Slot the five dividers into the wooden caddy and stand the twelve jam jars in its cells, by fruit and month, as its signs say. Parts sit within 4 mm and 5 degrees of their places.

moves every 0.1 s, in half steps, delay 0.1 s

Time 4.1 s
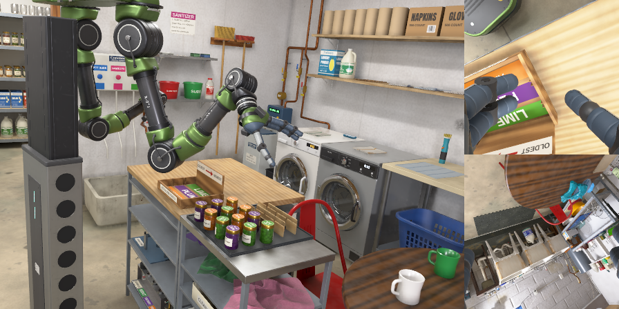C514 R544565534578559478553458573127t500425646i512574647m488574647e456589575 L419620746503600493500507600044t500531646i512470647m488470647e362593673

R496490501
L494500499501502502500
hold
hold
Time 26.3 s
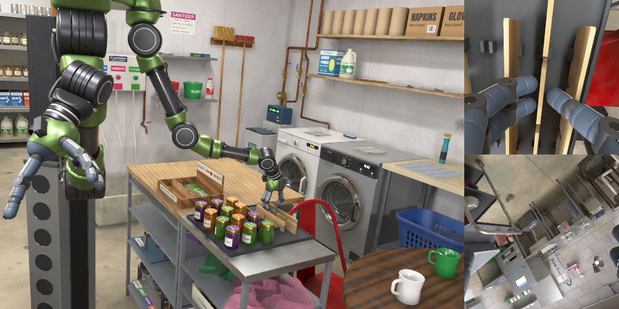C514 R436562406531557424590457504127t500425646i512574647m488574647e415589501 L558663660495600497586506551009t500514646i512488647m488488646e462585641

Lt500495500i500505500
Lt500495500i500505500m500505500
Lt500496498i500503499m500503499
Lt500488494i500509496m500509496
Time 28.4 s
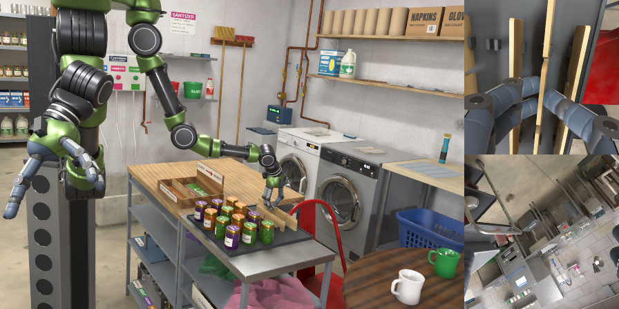C514 R436562406531557424590457504127t500425646i512574647m488574647e415589501 L558658660495600497586505551000t500508645i512493646m488493646e461585641

L497368499
L498374501502502489500
L501392504506506477500
L500412507510508464500
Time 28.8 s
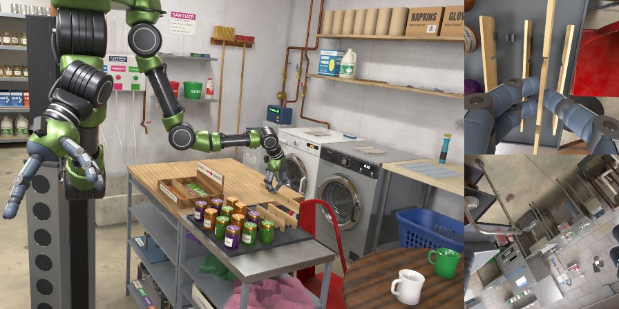C514 R436562406531557424590457504127t500425646i512574647m488574647e415589501 L558638660497600498586504551000t500508645i512493646m488493646e459586641

L500422510512508458500
L499426513515504454500
L498428516516502453500
L495428518516498453500
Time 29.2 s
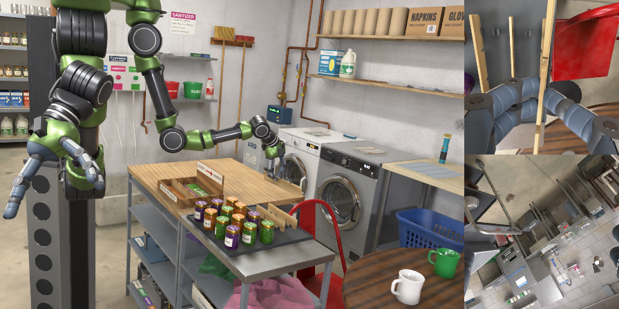C514 R436562406531557424590457504127t500425646i512574647m488574647e415589501 L559625661518598504586483547000t500508645i512493646m488493646e449589639

L491430523519494453500
L480436531519490453500
L469448540520486455500
L457466554522482458500
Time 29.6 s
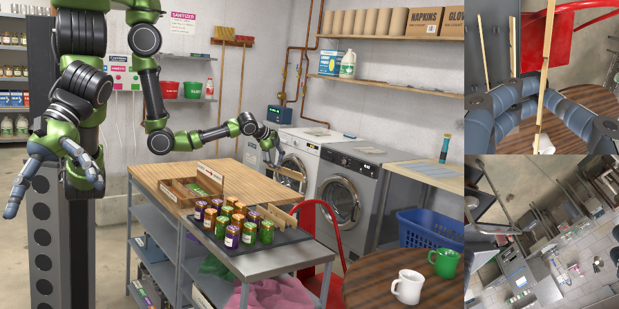C514 R436562406531557424590457504127t500425646i512574647m488574647e415589501 L558613665542590514577457546000t500508645i512493646m488493646e438592638

L445482564525480459500
L435494576529482461500
L427500581532488461500
L420502586532496469500t500481490i500517491m500517491
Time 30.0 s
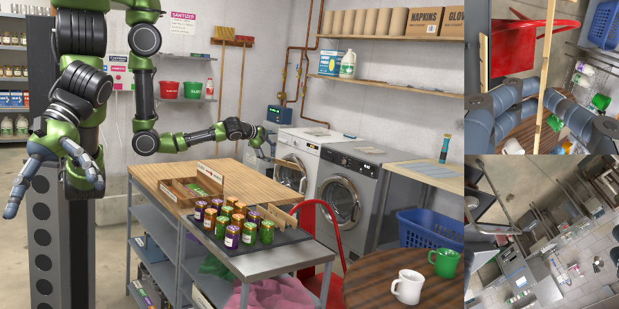C514 R436562406531557424590457504127t500425646i512574647m488574647e415589501 L551609674559575530560434546000t500508645i512493646m488493646e424593636

L413502589531502474500
L404502590527508486500
L394502594524510496500
L387502594519510504500
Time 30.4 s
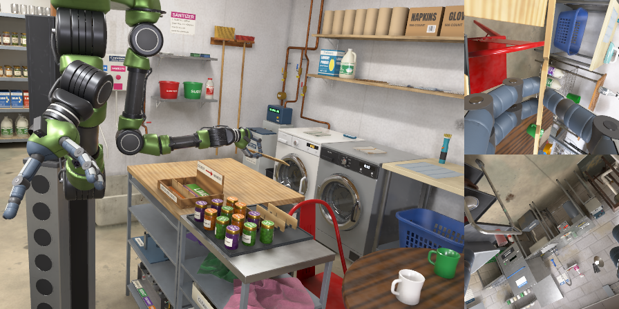C514 R436562406531557424590457504127t500425646i512574647m488574647e415589501 L538608688569559542548419534000t500508645i512493646m488493646e410592631

L381502591517508508500
L377500586515506514500
L375504580509504520500
L375510573502500528500
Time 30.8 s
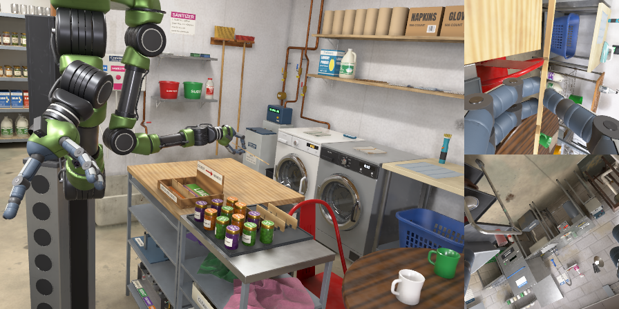C514 R436562406531557424590457504127t500425646i512574647m488574647e415589501 L520609703570556544552418523000t500508645i512493646m488493646e404590621

L375518568493496536500
L382524561485492542500
L389528557480488545500
L400534549476484543500
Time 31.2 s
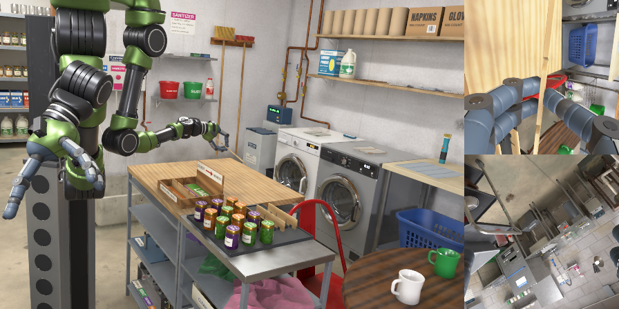C514 R436562406531557424590457504127t500425646i512574647m488574647e415589501 L500611714559568544565428523000t500508645i512493646m488493646e408590614

L407536544473482542500
L415540539472480541500
L420544535471480539500
L427552531468482539500
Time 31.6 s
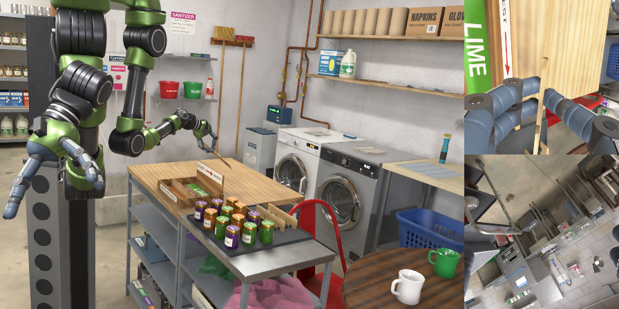C514 R436562406531557424590457504127t500425646i512574647m488574647e415589501 L485617720538585537577449538000t500508645i512493646m488493646e414591616

L433558526467484537500
L441564523464490536500
L447570519463494535500
L457574515459500533500
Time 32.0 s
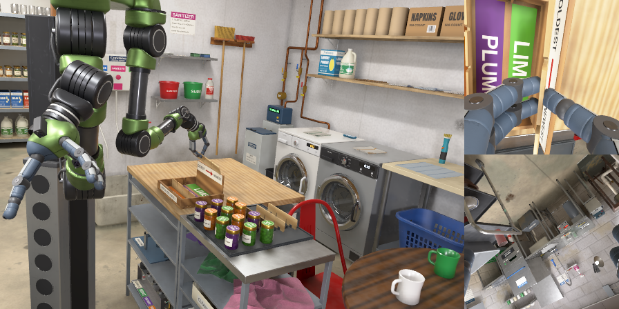C514 R436562406531557424590457504127t500425646i512574647m488574647e415589501 L473626724516596523581474552000t500508645i512493646m488493646e418593624

L465574509460504530500
L473568506462508526500
L481558504466508521500
L488542501474508515500
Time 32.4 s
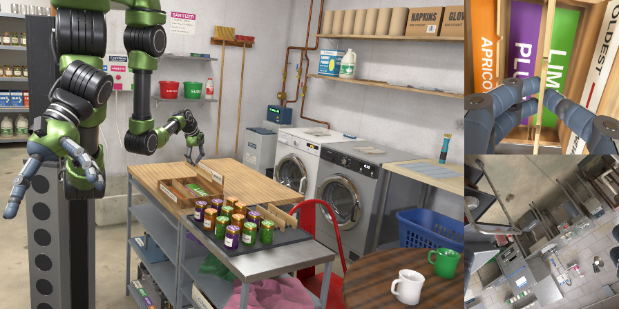C514 R436562406531557424590457504127t500425646i512574647m488574647e415589501 L467638726500600502584499554000t500508645i512493646m488493646e423593635

L493528500482506510500
L496516501489504505500
hold
hold
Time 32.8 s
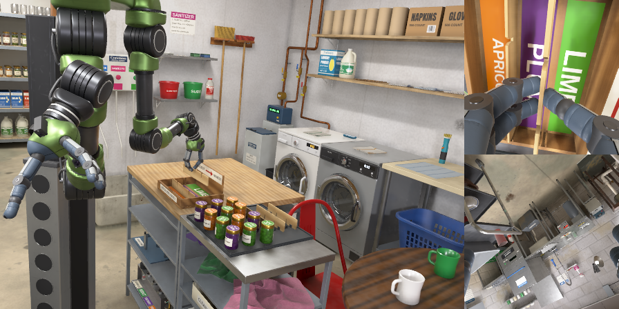C514 R436562406531557424590457504127t500425646i512574647m488574647e415589501 L465644725492599489585512551000t500508645i512493646m488493646e425593642

hold
hold
L506512505502500499500
L514526510502500496500
L514536510
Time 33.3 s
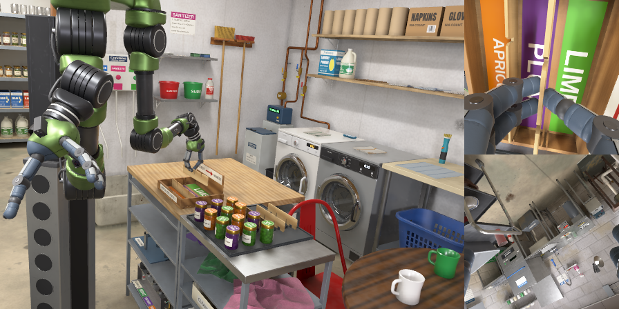C514 R436562406531557424590457504127t500425646i512574647m488574647e415589501 L465645726492599488586513550000t500508645i512493646m488493646e425593643

L507540507
L502538503
L498534501
L497524502
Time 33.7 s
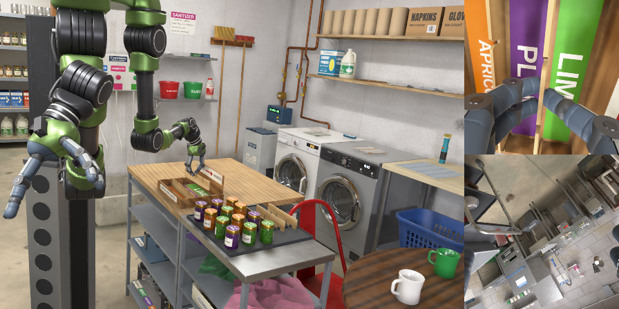C514 R436562406531557424590457504127t500425646i512574647m488574647e415589501 L467651727494599489586511550000t500508645i512493646m488493646e426593644

L495516506
L496514505504500502500
L498516501508500504500t500482491i500518491m500518491
L501522497511500505500
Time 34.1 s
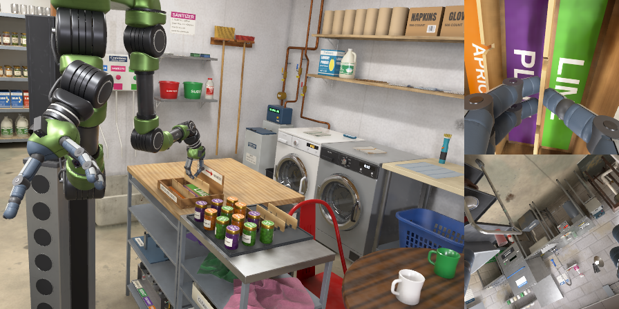C514 R436562406531557424590457504127t500425646i512574647m488574647e415589501 L467655727494599489586511550000t500508645i512493646m488493646e426593644

L501528494509500503500
L499532496
L499534496
L499528498501500502500
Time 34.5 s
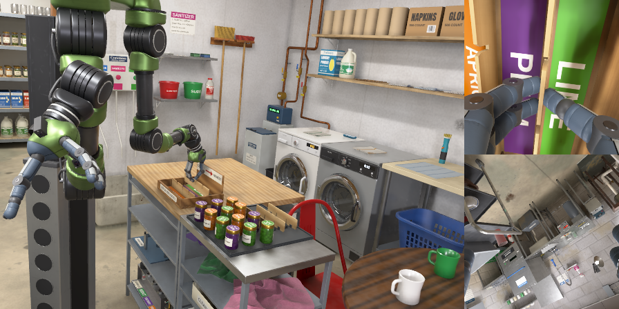C514 R436562406531557424590457504127t500425646i512574647m488574647e415589501 L467659727491599494585511551000t500508645i512493646m488493646e425593642

L500522500
hold
hold
hold
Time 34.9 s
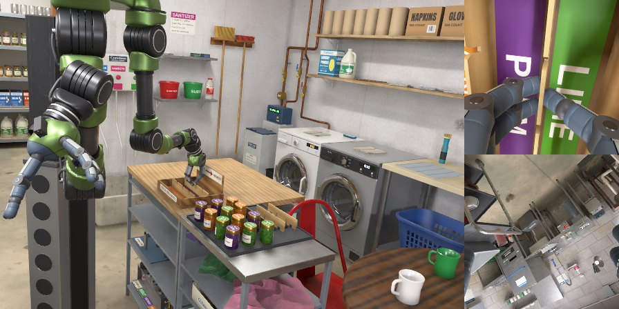C514 R436562406531557424590457504127t500425646i512574647m488574647e415589501 L467663727490599495585511551000t500508645i512493646m488493646e425593642

hold
Lt500491496i500509496m500509496
Lt500501500i500501500m500501500
Lt500501500i500499500m500499500
Lt500502500i500497500m500497500
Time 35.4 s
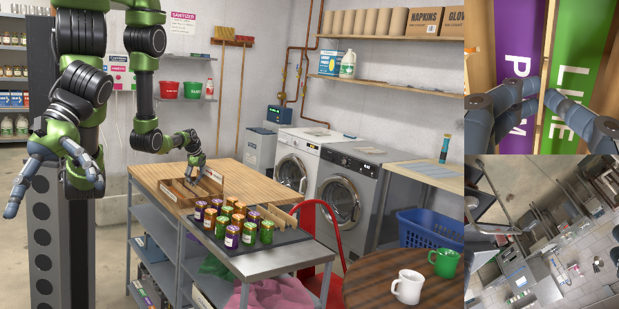C514 R436562406531557424590457504127t500425646i512574647m488574647e415589501 L467663727490599495585511551000t500510645i512492647m488492647e425593642

Lt500503500i500496500m500496500
Lt500504500i500495500m500495500
Lt500504500
hold
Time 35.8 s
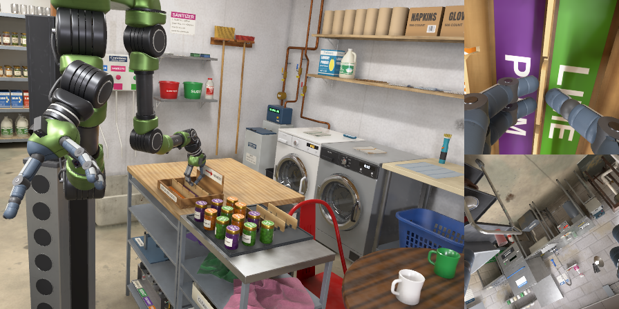C514 R436562406531557424590457504127t500425646i512574647m488574647e415589501 L467663727490599495585511551008t500513645i512488647m488488647e425593642

hold
hold
hold
hold
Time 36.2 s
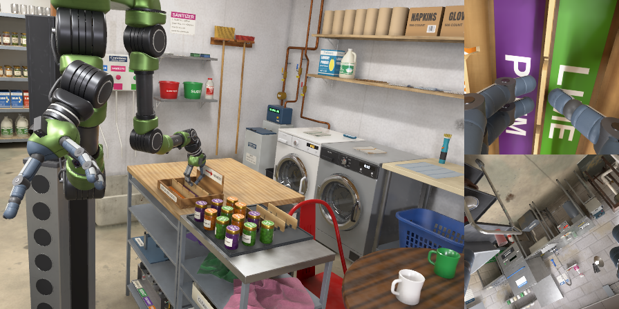C514 R436562406531557424590457504127t500425646i512574647m488574647e415589501 L467663727490599495585511551012t500515645i512486647m488486647e425593642

L497482499
L497462499
L499438498507498495500
L501424497513494491500
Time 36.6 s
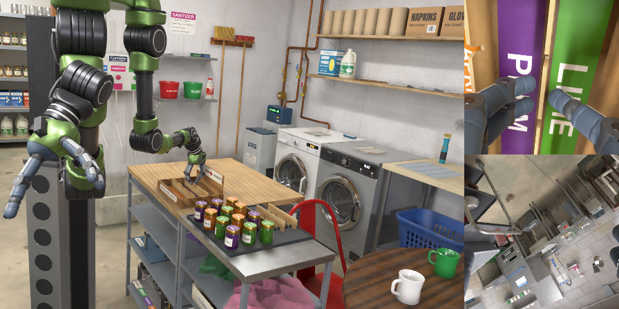C514 R436562406531557424590457504127t500425646i512574647m488574647e415589501 L467660727490599495585511551012t500515645i512486647m488486647e425593642

L508416490523492484500
L516414482531492479500
L530416470536496471500
L545422460537500465500
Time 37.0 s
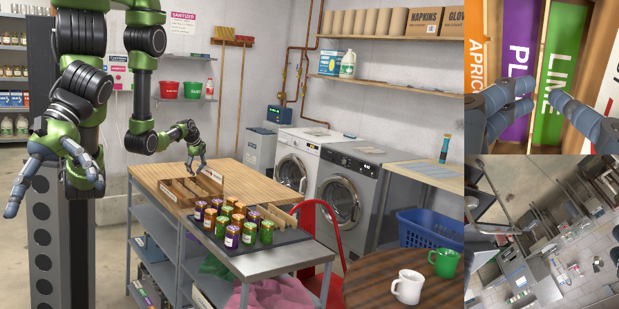C514 R436562406530557424590457504127t500425646i512574647m488574647e415589501 L469647725499600508584497555012t500515645i512486647m488486647e422593634

L559432452535506462500
L569444445531512460500
L576456441527518458500
L578466440524520457500
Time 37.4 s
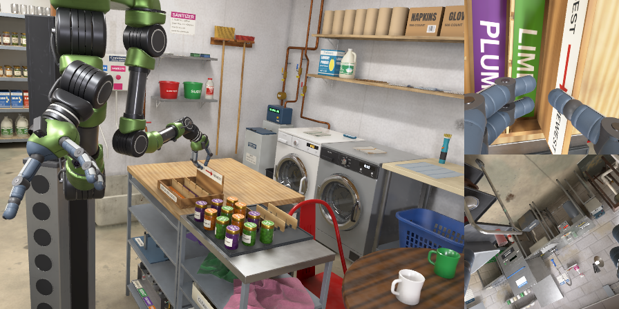C514 R436562406530557424590457504127t500425646i512574647m488574647e415589501 L479636718519595526582470548012t500515645i512486647m488486647e415592620

L584474438522520454500
L589480435519520453500
L597484429517518454500
L605486424514514457500
